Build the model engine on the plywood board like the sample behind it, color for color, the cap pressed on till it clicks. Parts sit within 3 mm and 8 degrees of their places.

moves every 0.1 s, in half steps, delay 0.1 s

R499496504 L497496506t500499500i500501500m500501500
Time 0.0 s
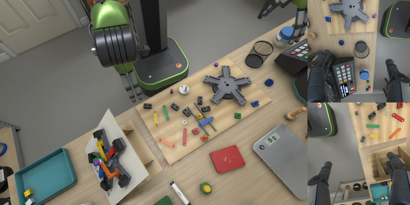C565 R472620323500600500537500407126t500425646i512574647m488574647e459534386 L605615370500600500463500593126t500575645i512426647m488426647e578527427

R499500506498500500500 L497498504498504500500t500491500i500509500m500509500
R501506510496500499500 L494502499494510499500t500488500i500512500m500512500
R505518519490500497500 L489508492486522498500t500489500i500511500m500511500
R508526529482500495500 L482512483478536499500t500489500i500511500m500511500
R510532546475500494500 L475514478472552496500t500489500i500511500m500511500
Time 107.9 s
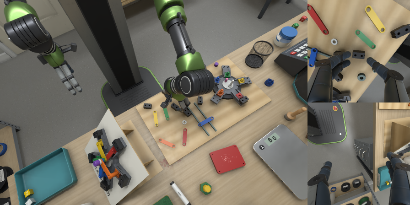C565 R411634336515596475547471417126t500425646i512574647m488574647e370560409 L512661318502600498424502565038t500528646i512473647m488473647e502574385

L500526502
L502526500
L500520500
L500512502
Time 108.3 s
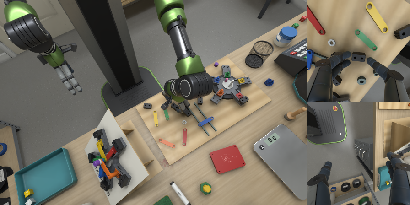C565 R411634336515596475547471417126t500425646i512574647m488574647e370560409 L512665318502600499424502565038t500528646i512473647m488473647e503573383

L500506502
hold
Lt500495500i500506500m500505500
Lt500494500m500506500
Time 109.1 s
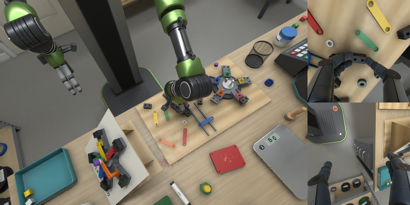C565 R411634336515596475547471417126t500425646i512574647m488574647e370560409 L512667318502600498424502565029t500523646i512478648m488478647e503572382

hold
hold
hold
hold
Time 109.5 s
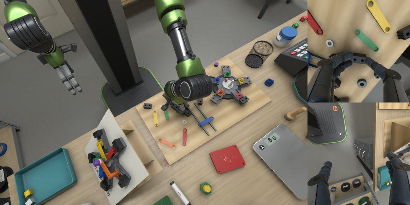C565 R411634336515596475547471417126t500425646i512574647m488574647e370560409 L512667318502600498424502565028t500523645i512478647m488478647e503572382

L500484502498500500500
L500468502496500499500
L500436502494500499500
L501412504490498499500
L519402511488482498500
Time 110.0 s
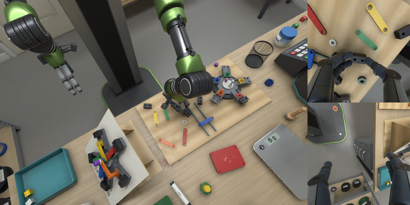C565 R411634335515596475547471417126t500425646i512574647m488574647e370560409 L512662318502600497424504565028t500523645i512478647m488478647e502574385

L542410518490462501500
L569438526496440501500
L587466531501424504500
L596488534507414507500
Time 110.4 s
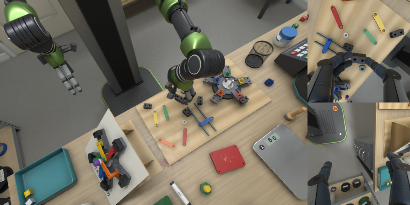C565 R411634336515596475547471417126t500425646i512574647m488574647e370560409 L517648320504600491414507551028t500523645i512478647m488478647e501576395

L600496535509412507500
L602496535509410507500
L602498535507410505500
L600498535504410503500
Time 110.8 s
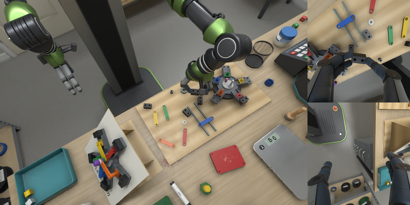C565 R412634336515596475547471417126t500425646i512574647m488574647e370560409 L533646325502600498400502504028t500523645i512478647m488478647e504577398

L600498537502410500500
L600496537500410500500
L600496537500410498500
L600498537500412498500
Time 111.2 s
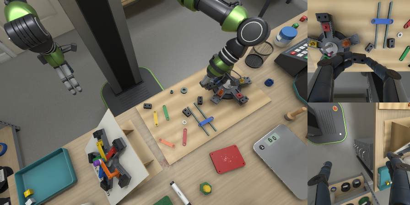C565 R411634336515596475547471417126t500425646i512574647m488574647e370560409 L550646331501600500411501454028t500523645i512478647m488478647e507577401

L600498537500412498500
L600498537500412498500
L600498535500410498500
L600498535501410496500
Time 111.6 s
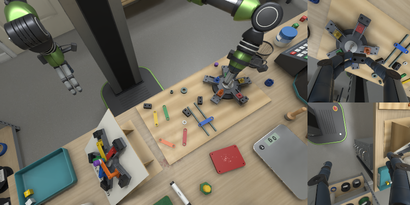C565 R412634336515596475547471417126t500425646i512574647m488574647e370560409 L567646337500600501445501417028t500523645i512478647m488478647e509577403

L600498535501410496500
L598500534501414496500
L590508531501420496500
L571532526500438498500
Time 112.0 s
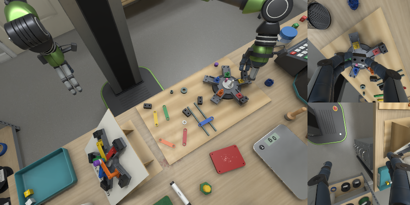C565 R412634336515596475547471417126t500425646i512574647m488574647e370560409 L584646342500600502493502400028t500523645i512478647m488478647e512576403

L548554517500456498500
L525560510
L509552505501490496500
L502530502
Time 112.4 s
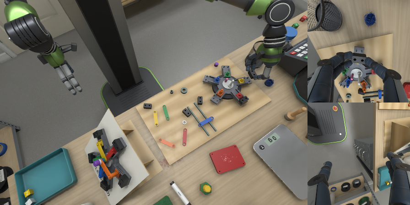C565 R412634336515596475547471417126t500425646i512574647m488574647e370560409 L594653346500600502523502403028t500523645i512478647m488478647e516575402

hold
hold
hold
Lm500504498
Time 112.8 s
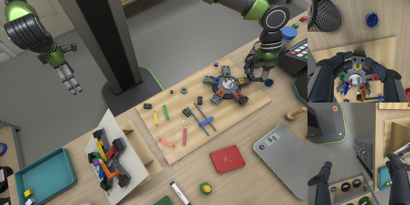C565 R412634336515596475547471417126t500425646i512574647m488574647e370560409 L594657346501600502524502403028t500523645i512478647m488478647e517575402

hold
hold
hold
hold
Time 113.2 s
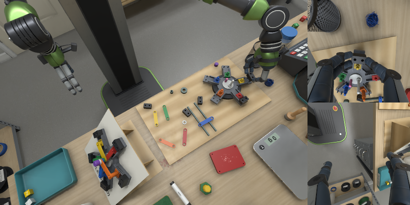C565 R412634336515596475547471417126t500425646i512574647m488574647e370560409 L594657346501600502524501403028t500523645i512478647m488478646e517575402

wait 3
L498502500
L498506500498500500500
L498508500
L498510502
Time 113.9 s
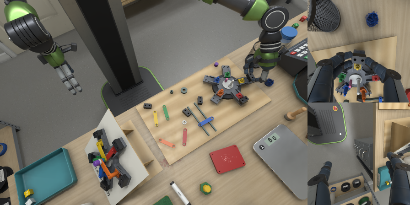C565 R412634336515596475547471417126t500425646i512574647m488574647e370560409 L594657346501600501524501403028t500523645i512478647m488478646e517575402

L500512502
L500512502
L500512502
L498512502
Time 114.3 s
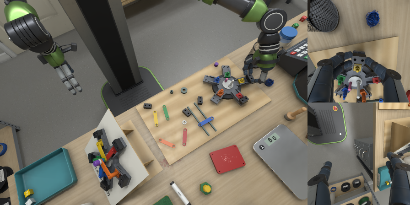C565 R412634336515596475547471417126t500425646i512574647m488574647e370560409 L594660346501600501524501403028t500523645i512478647m488478646e518575401

hold
L498504500
hold
hold
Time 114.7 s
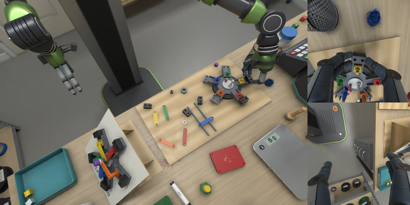C565 R412634336515596475547471417126t500425646i512574647m488574647e370560409 L594661346501600501524501403028t500523645i512478647m488478646e518574401

hold
Lt500497499i500503499m500502500
Lt500499500i500501500m500501500
Lt500501500i500499500m500499500
Lt500502500i500498500m500498500
Lt500503500i500496500m500496500
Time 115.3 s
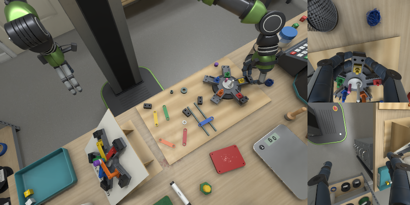C565 R412634336515596475547471417126t500425646i512574647m488574647e370560409 L594661346501600501524501403030t500524646i512477647m488477646e518574401

Lt500503500
Li500497500m500498500
Lt500502500
hold
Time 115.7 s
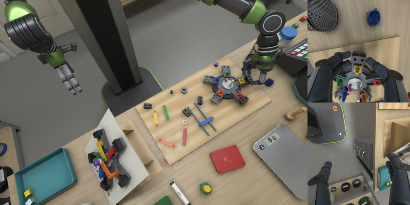C565 R412634336515596475547471417126t500425646i512574647m488574647e370560409 L594661346501600501524501403037t500528646i512473647m488474646e518574401

Lm500499500
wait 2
L500486502
L498472502t500496500i500504500m500504500
L496444499500504500500t500497499i500503499m500502500
L488424496500510500500t500496499i500504499m500503500
